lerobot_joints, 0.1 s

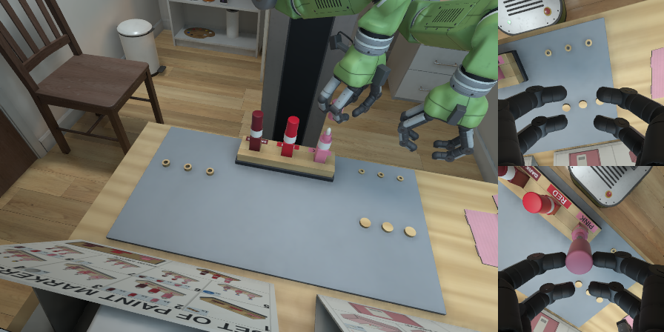R joints -43 -4 55 62 116 152 26, 394 100 946, -2 -2 -100, -68 73 0, 23, tips 19 -21 131, 18 19 131, -18 15 130, -18 -15 130. L joints 12 -24 58 78 120 148 4, 425 273 915, 0 0 -100, 25 97 0, 30, tips 18 23 131, 18 -23 131, -18 -23 131, -18 23 131. Torso joints 770. Base. Camera 913 -11 1326, -65 -11 -76, -21 98 4
{"right_j1.pos": -43.4, "right_j2.pos": -4.0, "right_j3.pos": 55.4, "right_j4.pos": 61.6, "right_j5.pos": 116.3, "right_j6.pos": 152.4, "right_j7.pos": 26.4, "right_grip.pos": 19, "right_thumb_x.pos": 18.6, "right_thumb_y.pos": -20.8, "right_thumb_z.pos": 131.2, "right_index_x.pos": 18.4, "right_index_y.pos": 18.6, "right_index_z.pos": 131.0, "right_middle_x.pos": -18.4, "right_middle_y.pos": 15.5, "right_middle_z.pos": 129.8, "right_ring_x.pos": -18.4, "right_ring_y.pos": -14.9, "right_ring_z.pos": 129.6, "left_j1.pos": 12.2, "left_j2.pos": -24.0, "left_j3.pos": 58.5, "left_j4.pos": 77.9, "left_j5.pos": 120.1, "left_j6.pos": 147.6, "left_j7.pos": 3.5, "left_grip.pos": 24, "left_thumb_x.pos": 18.3, "left_thumb_y.pos": 23.1, "left_thumb_z.pos": 130.7, "left_index_x.pos": 18.4, "left_index_y.pos": -22.6, "left_index_z.pos": 130.7, "left_middle_x.pos": -18.4, "left_middle_y.pos": -22.6, "left_middle_z.pos": 130.7, "left_ring_x.pos": -18.4, "left_ring_y.pos": 22.6, "left_ring_z.pos": 131.1, "t1.pos": 769.9, "forward.pos": 0.0, "left.pos": 0.0, "turn_left.pos": 0.0}

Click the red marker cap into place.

{"right_j1.pos": -43.3, "right_j2.pos": -4.6, "right_j3.pos": 55.9, "right_j4.pos": 61.8, "right_j5.pos": 116.0, "right_j6.pos": 152.7, "right_j7.pos": 26.1, "right_grip.pos": 15, "right_thumb_x.pos": 18.6, "right_thumb_y.pos": -19.2, "right_thumb_z.pos": 130.7, "right_index_x.pos": 18.4, "right_index_y.pos": 15.9, "right_index_z.pos": 130.0, "right_middle_x.pos": -18.4, "right_middle_y.pos": 15.0, "right_middle_z.pos": 130.1, "right_ring_x.pos": -18.4, "right_ring_y.pos": -14.7, "right_ring_z.pos": 129.6, "left_j1.pos": 11.9, "left_j2.pos": -24.4, "left_j3.pos": 58.8, "left_j4.pos": 78.1, "left_j5.pos": 119.8, "left_j6.pos": 147.9, "left_j7.pos": 3.5, "left_grip.pos": 24, "left_thumb_x.pos": 18.3, "left_thumb_y.pos": 23.4, "left_thumb_z.pos": 130.8, "left_index_x.pos": 18.4, "left_index_y.pos": -22.4, "left_index_z.pos": 131.3, "left_middle_x.pos": -18.4, "left_middle_y.pos": -22.9, "left_middle_z.pos": 131.1, "left_ring_x.pos": -18.4, "left_ring_y.pos": 22.7, "left_ring_z.pos": 131.0, "t1.pos": 769.9, "forward.pos": 0.0, "left.pos": -0.1, "turn_left.pos": 0.0}
